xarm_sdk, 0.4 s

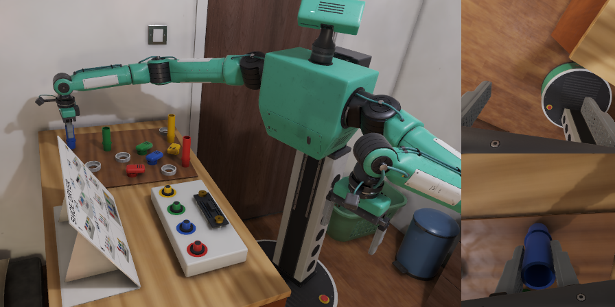R 585 -752 82, -1 0 -100, -28 -96 0, 30. L 454 396 281, 0 1 -100, 0 -100 -1, 110. Base. Camera 1152 627 833, -65 -58 -49, -70 70 11
right.set_servo_cartesian([584.7, -752.1, 82.0, -180.0, 0.9, -16.1])
right.set_gripper_position(234)
left.set_servo_cartesian([454.1, 396.3, 280.7, -179.7, 0.3, -0.1])
left.set_gripper_position(850)
base.move(0.0, 0.0, 0.0)

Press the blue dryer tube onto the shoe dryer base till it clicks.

right.set_servo_cartesian([581.1, -679.9, 111.4, -180.1, 1.2, -16.1])
right.set_gripper_position(158)
left.set_servo_cartesian([453.3, 396.4, 281.0, -179.8, 0.3, -0.1])
base.move(0.0, 0.1, 0.0)
